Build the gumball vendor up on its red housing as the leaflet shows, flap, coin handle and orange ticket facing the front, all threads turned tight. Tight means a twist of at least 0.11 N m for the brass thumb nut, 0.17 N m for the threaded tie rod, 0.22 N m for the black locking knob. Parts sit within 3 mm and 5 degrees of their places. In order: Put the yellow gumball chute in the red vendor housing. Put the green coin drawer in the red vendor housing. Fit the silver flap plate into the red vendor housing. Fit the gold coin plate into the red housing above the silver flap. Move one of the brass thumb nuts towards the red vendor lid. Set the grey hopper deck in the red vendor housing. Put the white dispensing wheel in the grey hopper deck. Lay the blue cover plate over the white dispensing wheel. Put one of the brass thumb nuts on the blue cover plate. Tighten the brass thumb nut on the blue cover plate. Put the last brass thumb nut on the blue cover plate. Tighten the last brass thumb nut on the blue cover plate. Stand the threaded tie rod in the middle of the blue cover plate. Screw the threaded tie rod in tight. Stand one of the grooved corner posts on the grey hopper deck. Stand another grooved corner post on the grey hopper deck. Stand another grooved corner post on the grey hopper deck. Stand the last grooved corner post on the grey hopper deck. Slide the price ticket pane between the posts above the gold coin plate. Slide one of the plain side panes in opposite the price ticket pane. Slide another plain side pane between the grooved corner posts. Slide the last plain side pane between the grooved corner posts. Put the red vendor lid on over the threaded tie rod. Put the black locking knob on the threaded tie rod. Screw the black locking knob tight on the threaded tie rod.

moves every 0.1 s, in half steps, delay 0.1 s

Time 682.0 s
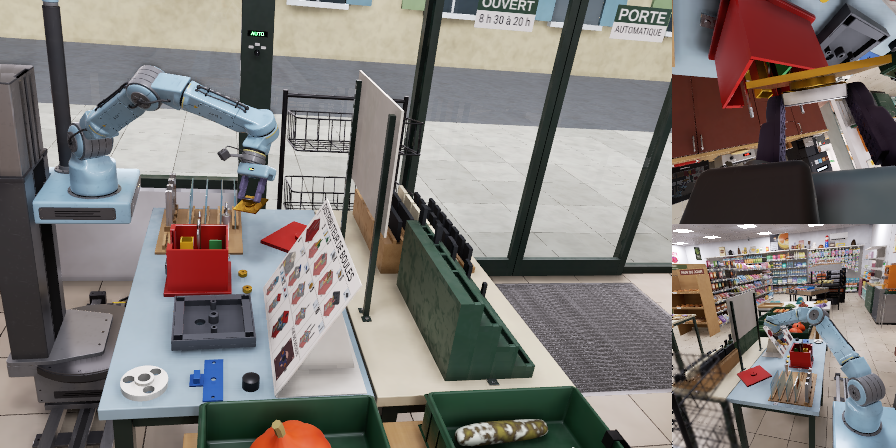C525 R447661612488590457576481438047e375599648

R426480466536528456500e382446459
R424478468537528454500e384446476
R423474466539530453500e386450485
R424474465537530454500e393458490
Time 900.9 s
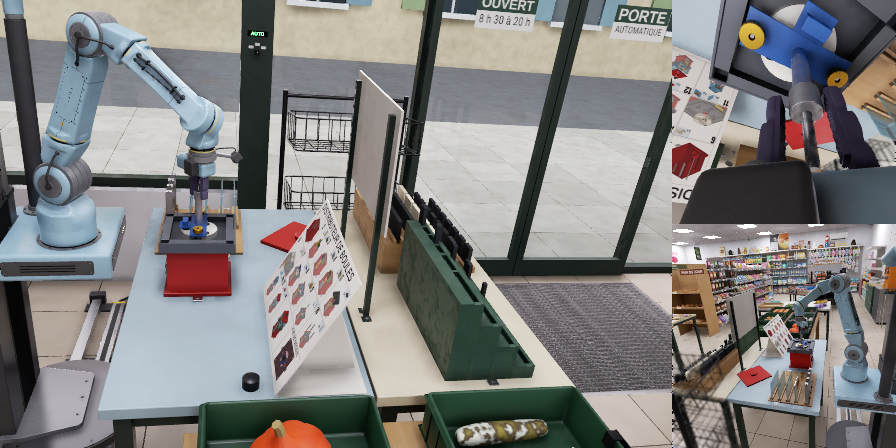C525 R431652587501600499418502558031e362563611

R502500511500418500500
R499500508500442500500
R498500504500468500500
R496500501500490500469
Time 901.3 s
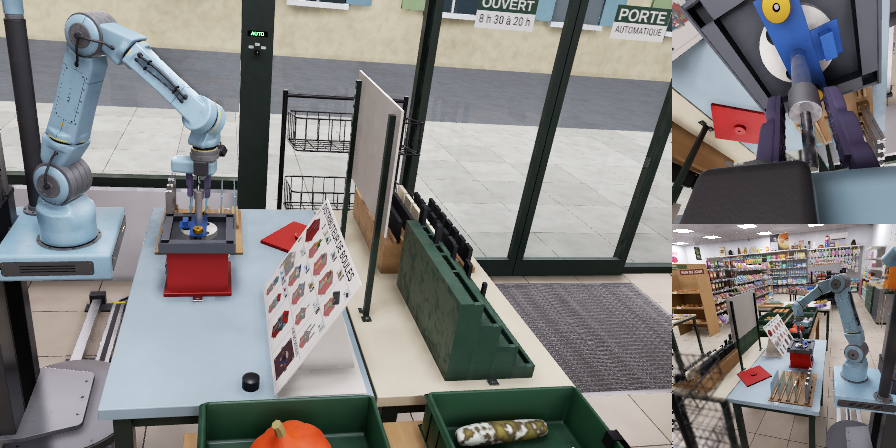C525 R432652590502600499400502497031e361563610

hold
hold
hold
R503500500
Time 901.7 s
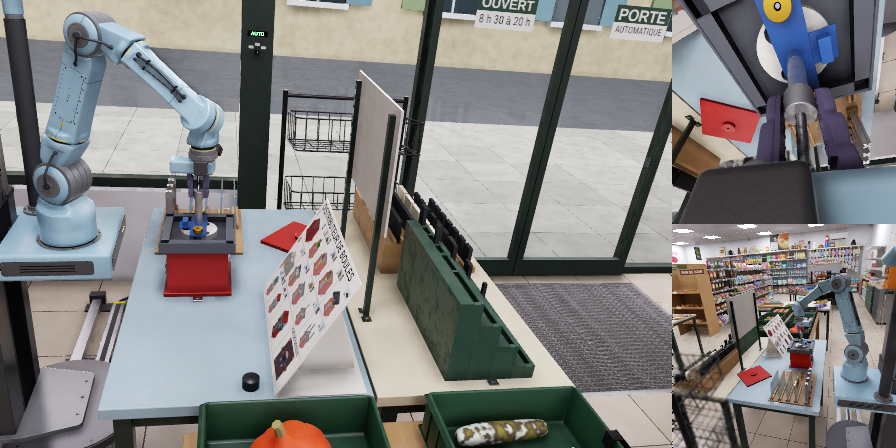C525 R431652590501600499400501496024e361562610

hold
hold
R503500497500522500500
R502500496500542500500
R502500496500546500500
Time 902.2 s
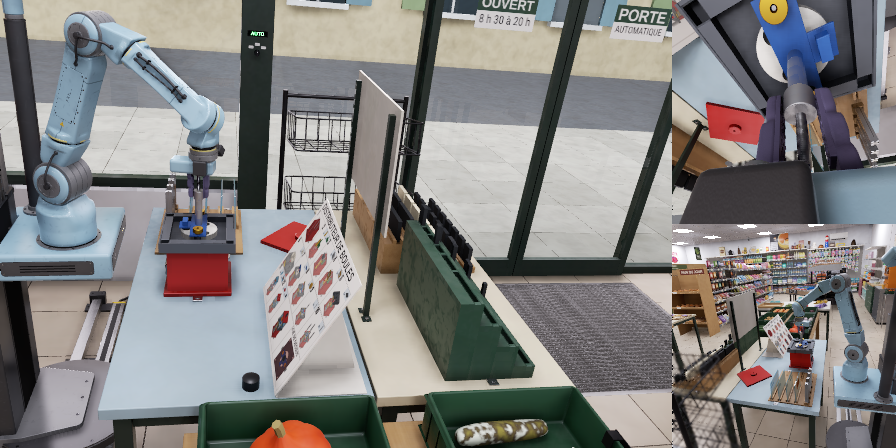C525 R431652589501600499401501510024e361563610

R502500496500542497500
R502500496500538497500
R502500499500530500500
R502500499500518500500
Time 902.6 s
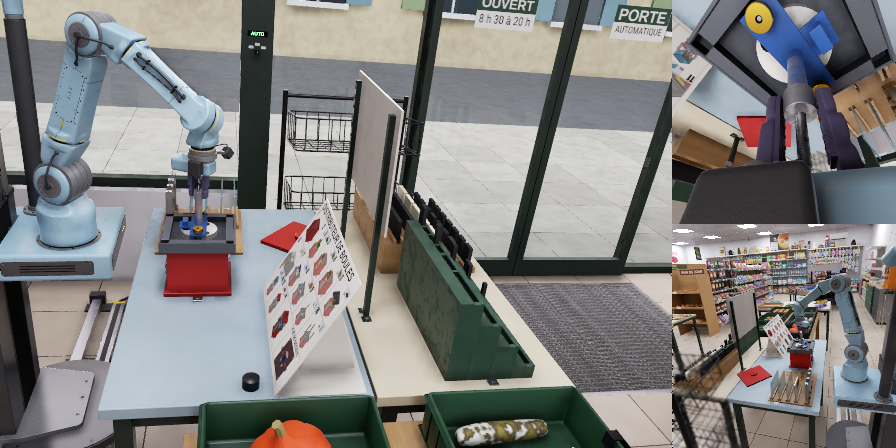C525 R431652589500600498407501536024e362563611

hold
hold
R502500499500516497500
R502500496500528497500
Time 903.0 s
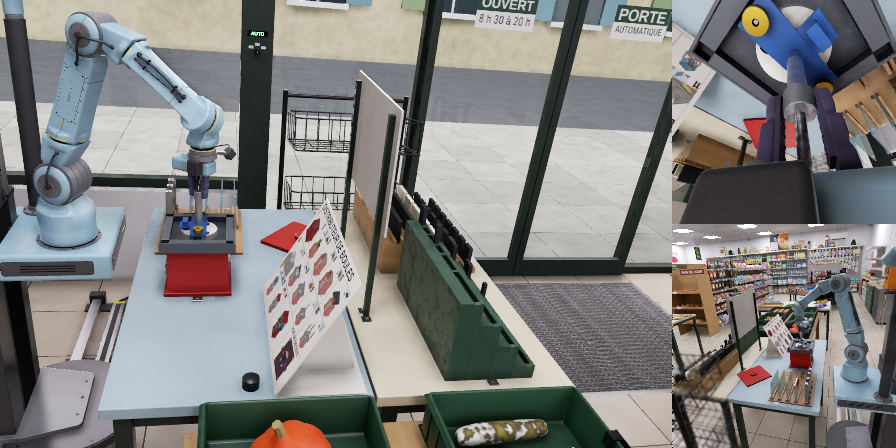C525 R430652588501600499409501542024e362563611

R502500499502522499500
hold
hold
R503500497499516498500
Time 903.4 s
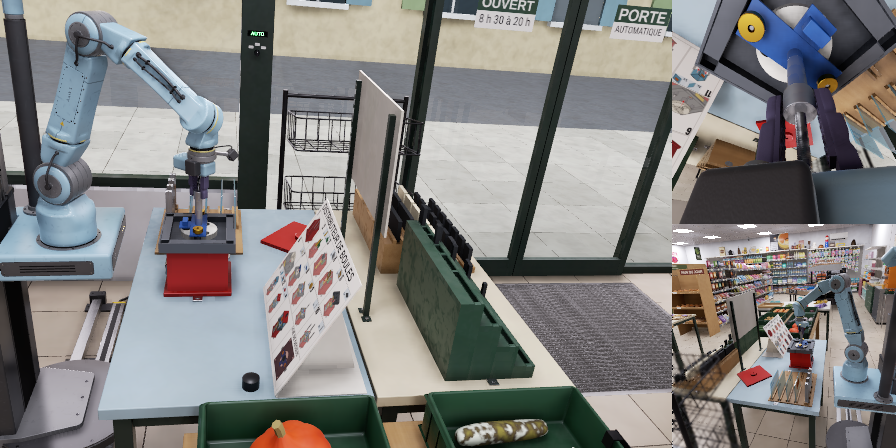C525 R430652588501600499414501550024e362563611

R502500496499528498500
R502500496500522500500
hold
hold
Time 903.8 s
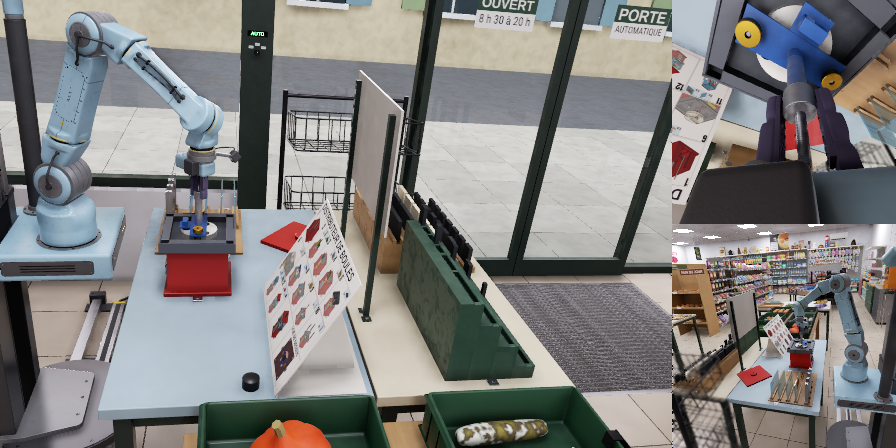C525 R430652588500600499421501562024e362563611

R500498497499516498500
R499498496499532498500
R499500496500534497500
R500500497500530497500
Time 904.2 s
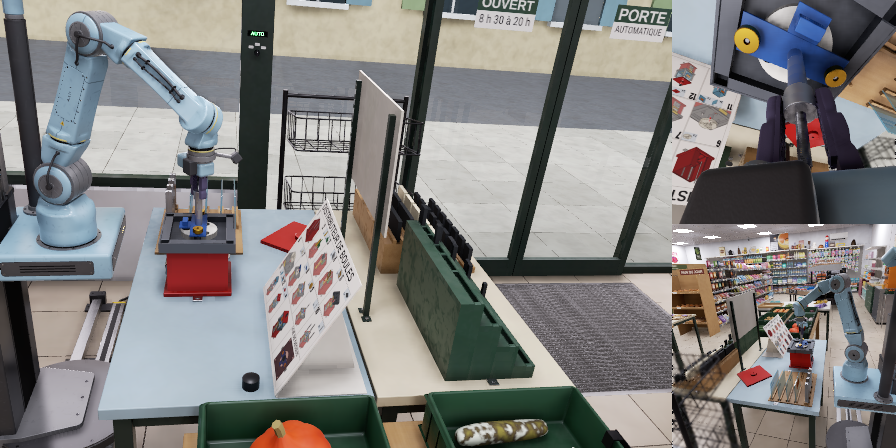C525 R430652588501600499433502574024e361562612

R500500497500518500500
hold
hold
R499500496499516498500
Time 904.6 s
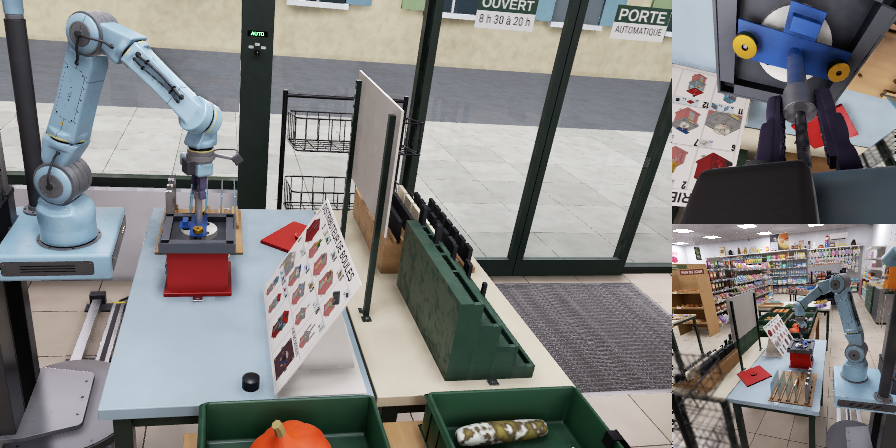C525 R430652587501600499438501579024e362563612

R499500496499528498500
R500500497499520498500
hold
hold
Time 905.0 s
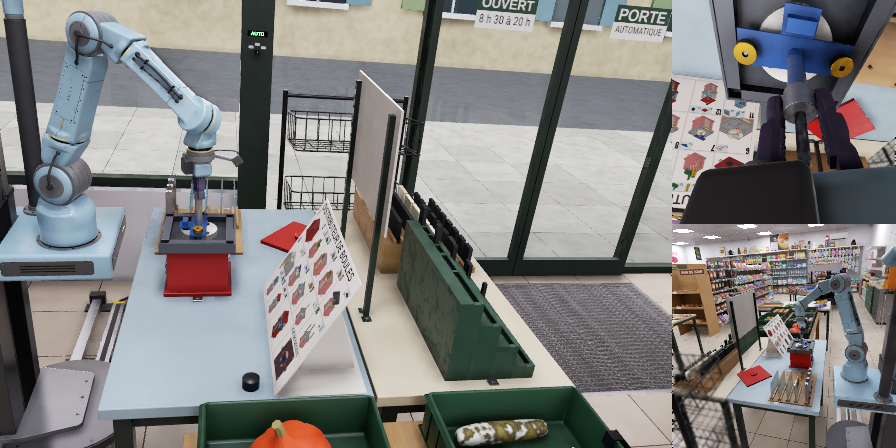C525 R429652587501600498449502586024e361562612

R499500496500516500500
R499500496500528500500
R500500497500522500500
R500500497
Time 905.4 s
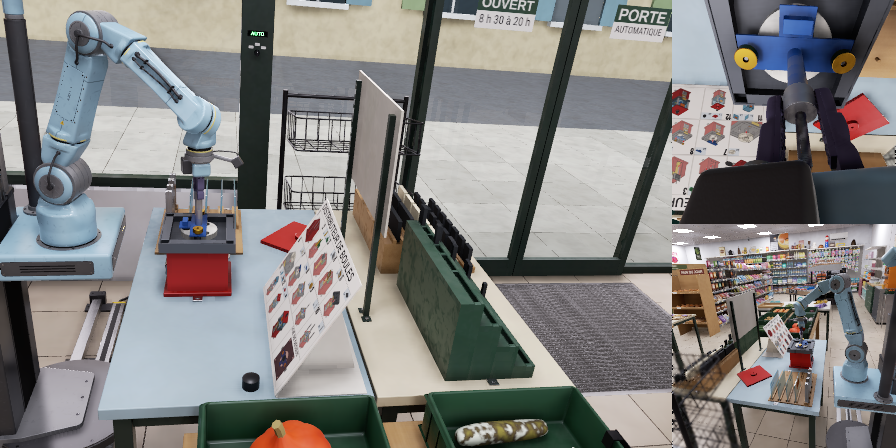C525 R429652587500600499460501592024e361562613

hold
hold
R503500495499500498510
R505500493499496498507
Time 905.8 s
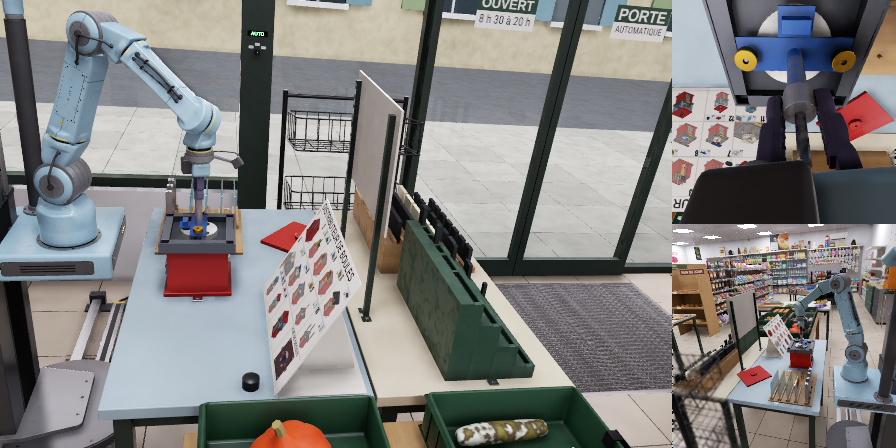C525 R429652587501600499461502592026e361562612

R505500496500478500500
R505500503500456500500
R508500506500428500500
R508500509500408500500e499502487
